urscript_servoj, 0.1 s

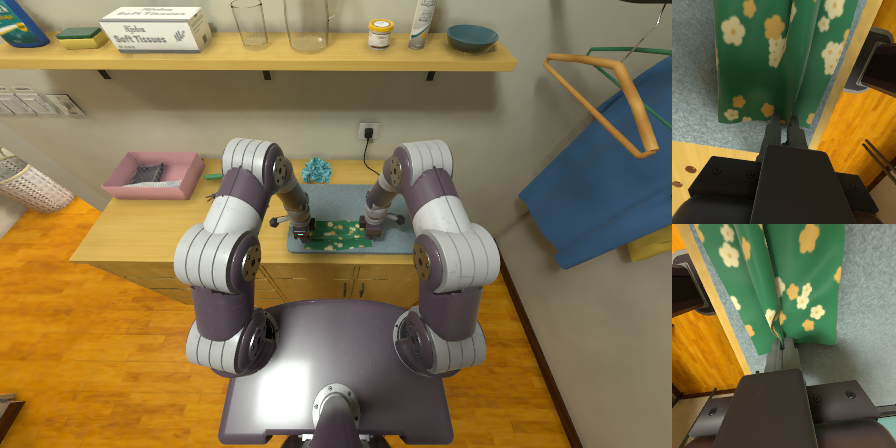R joints -9 35 33 91 -1 21 -80, 438 -127 928, 0 0 -100, 100 1 0, 4. L joints -11 35 31 95 1 19 -80, 427 117 928, 0 0 -100, -100 0 0, 12. Torso joints 812. Base. Head 0 57. Camera 13 0 1674, 54 0 -84, 0 -100 0
servoj([-0.1645, 0.6121, 0.5714, 1.5940, -0.0099, 0.3586, -1.4043]) # right
rq_move(244) # right
servoj([-0.1912, 0.6109, 0.5459, 1.6527, 0.0131, 0.3286, -1.3946]) # left
rq_move(221) # left
set_torso([0.812])
set_base([0.000, 0.000, 0.0000])
set_head([0.0014, 1.0000])

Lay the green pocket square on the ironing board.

servoj([-0.1682, 0.6067, 0.5773, 1.6027, -0.0338, 0.3518, -1.3782]) # right
rq_move(211) # right
servoj([-0.1959, 0.6062, 0.5509, 1.6614, -0.0128, 0.3220, -1.3654]) # left
rq_move(213) # left
